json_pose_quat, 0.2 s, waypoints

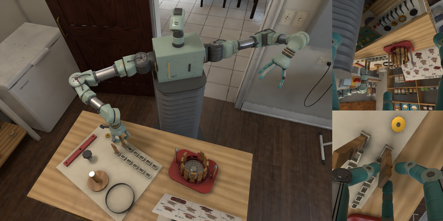R 328 -418 121, 0 0 -100, -69 72 0, 28, tips 0 -22 146, 19 11 146, -19 11 146. L 257 466 363, 22 -54 -82, 65 71 -29, 142, tips 0 82 147, 71 -41 147, -71 -41 147. Base. Camera 1009 -220 1279, -58 7 -81, 18 98 -4
{"right": {"position": [0.328, -0.418, 0.121], "rotation": [0.001, 0.371, -0.928, 0.001], "gripper": 0.028, "thumb": [0.000, -0.022, 0.146], "index": [0.019, 0.011, 0.146], "middle": [-0.019, 0.011, 0.146]}, "left": {"position": [0.257, 0.466, 0.363], "rotation": [0.199, 0.308, 0.902, -0.229], "gripper": 0.142, "thumb": [0.000, 0.082, 0.147], "index": [0.071, -0.041, 0.147], "middle": [-0.071, -0.041, 0.147]}, "base": [0.000, 0.000, 0.000]}

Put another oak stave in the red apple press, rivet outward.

{"right": {"rotation": [0.000, 0.372, -0.928, 0.001], "gripper": 0.019, "thumb": [0.000, -0.018, 0.146], "index": [0.015, 0.009, 0.146], "middle": [-0.016, 0.009, 0.146]}}
